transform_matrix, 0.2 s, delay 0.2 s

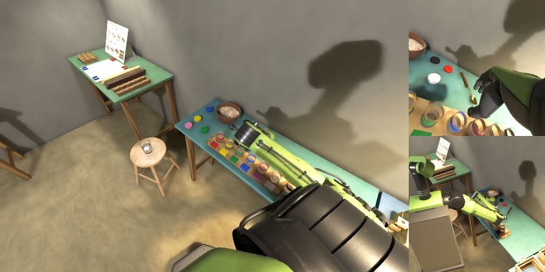R 369 -469 140, 0 -17 -98, 9 -98 17, 45, tips 15 17 125, 24 77 125, 7 77 126, -10 40 66. Base. Head -30 49. Camera 117 -39 702, 57 -33 -75, -50 -87 0
matrix: 0.996 0.089 0.004 0.369 0.088 -0.981 -0.174 -0.469 -0.012 0.174 -0.985 0.140; gripper: 0.045; thumb: 0.015 0.017 0.125; index: 0.024 0.077 0.125; middle: 0.007 0.077 0.126; ring: -0.010 0.040 0.066
base: 0.000 0.000 0.000
head: -0.525 0.855

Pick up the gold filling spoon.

matrix: 0.966 -0.252 -0.063 0.387 -0.259 -0.949 -0.179 -0.560 -0.015 0.189 -0.982 0.140; thumb: 0.015 0.016 0.125; index: 0.023 0.076 0.125; middle: 0.007 0.076 0.126
base: 0.000 0.000 0.001
head: -0.523 0.855
